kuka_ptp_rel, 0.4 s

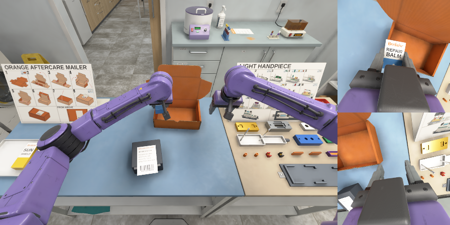R joints 92 53 91 104 -69 -100 86, 556 -219 153, 26 -1 -96, -6 -100 0, 60. L joints 72 18 112 87 -97 -115 103, 610 40 137, 46 6 -89, 11 -99 -1, 50. Torso joints 775. Base. Head 0 49. Camera 129 0 629, 66 0 -75, 0 -100 0

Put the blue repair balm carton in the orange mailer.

R: PTP_REL {A1 -0.06, A2 -0.02, A3 0.00, A4 -0.08, A5 -0.07, A6 0.07, A7 -0.08}
L: PTP_REL {A1 3.15, A2 -16.86, A3 -1.79, A4 -19.88, A5 -5.24, A6 9.19, A7 -10.83}
L: GRIP(40.4)
